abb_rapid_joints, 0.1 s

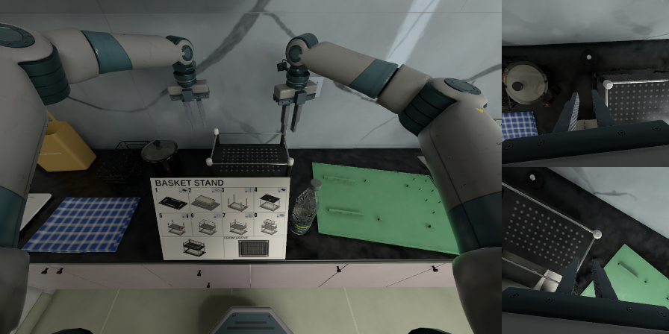R joints 93 24 -83 76 90 -98 33, 715 -143 1135, 1 -1 -100, 33 -94 1, 30. L joints 108 23 -117 64 114 -78 41, 765 207 1123, 3 -2 -100, 10 -99 2, 30. Torso joints 804. Base. Head 0 46. Camera 138 0 1530, 69 0 -72, 0 -100 0
T_ROB_R: MoveAbsJ [93.4,23.9,-83.2,75.8,89.8,-98.3,32.8], vmax, fine, tool0;
T_ROB_R: g_MoveTo 29.7;
T_ROB_L: MoveAbsJ [108.0,23.1,-117.3,64.4,113.7,-77.6,41.2], vmax, fine, tool0;
T_ROB_L: g_MoveTo 29.8;
Set_torso [803.8];
Set_base [0.0,0.0,0.0];
Set_head [-0.1,45.9];

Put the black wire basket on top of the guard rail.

T_ROB_R: MoveAbsJ [92.4,29.6,-82.2,92.6,92.2,-99.1,37.0], vmax, fine, tool0;
T_ROB_L: MoveAbsJ [109.4,31.4,-120.4,71.6,112.8,-73.5,51.1], vmax, fine, tool0;
Set_base [0.0,-0.1,0.0];
Set_head [-0.2,45.9];
